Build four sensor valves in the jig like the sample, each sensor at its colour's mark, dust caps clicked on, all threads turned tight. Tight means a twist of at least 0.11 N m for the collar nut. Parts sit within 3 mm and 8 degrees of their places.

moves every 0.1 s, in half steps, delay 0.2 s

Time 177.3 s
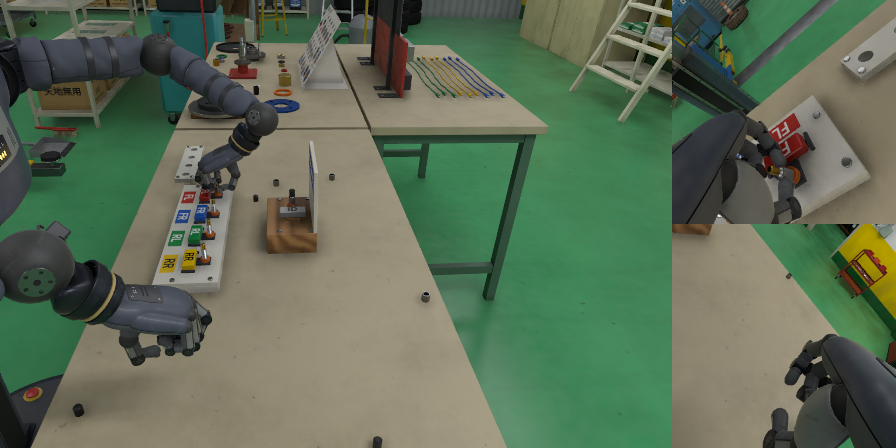C532 R451626369506600503587494549015t517526606i517568608m507544574r490540566l479539559e360576313 L432648519495600499599506515006t518468607i518440608m506455563r490457556l478458550e397577555

L501500503498396499500t500501499m500502507l501503504e433500564
L499500502498396499500m500502508r500502506l500501504
L499500502498396499500m500500506r500500504l500501502e420492561
L499500502498396499500m500500504r500500504l500500502
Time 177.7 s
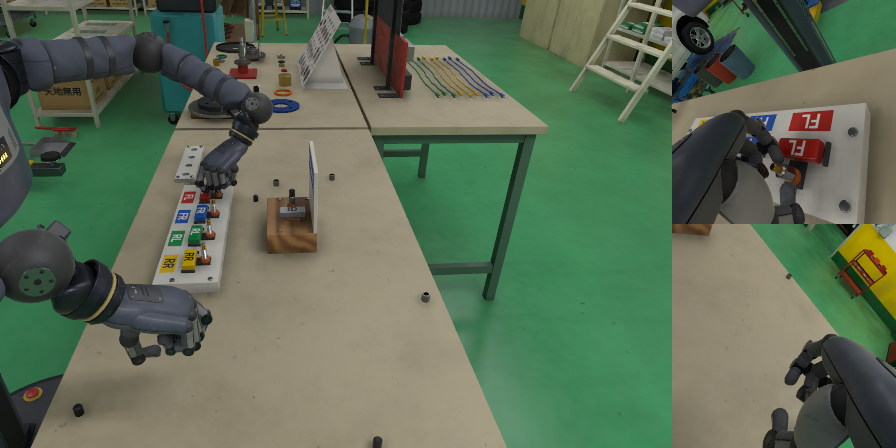C532 R451626369506600503587494549015t517526606i517568608m507544574r490540566l479539559e360576313 L433648519496600496565505576012t518472606i517435608m506456567r490459559l478460553e386578566

L502498501498396499500r500500503
Re502500501 L501498503498402499500l501500502e422478539
L498498503501408498500m500500501r500500502
L499498502501422498500r500500502l501500502
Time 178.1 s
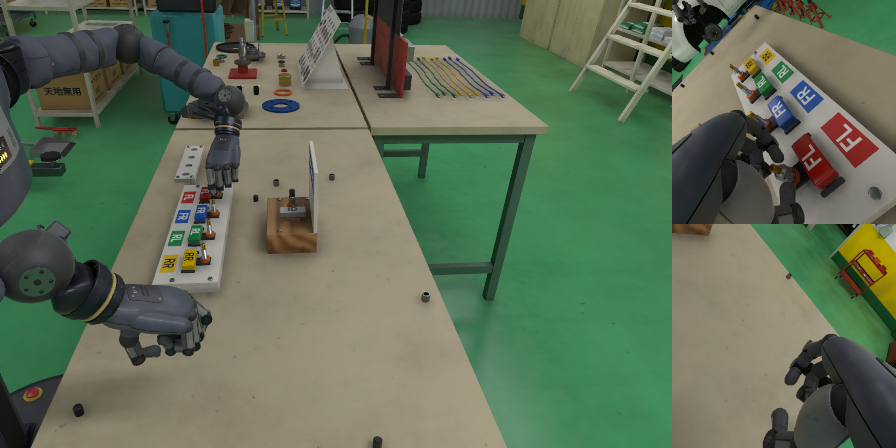C532 R451626369506600503587494549015t517526606i517568608m507544574r490540566l479539559e360577313 L433648519500600495494505600012t518472606i517434608m506457573r490459564l478461556e368576578

L499500497499442497500l500500502
L499500497498454499500e486466503
Re500498500 L497500501498458499500l500500501
L499498502500458500500e496478500
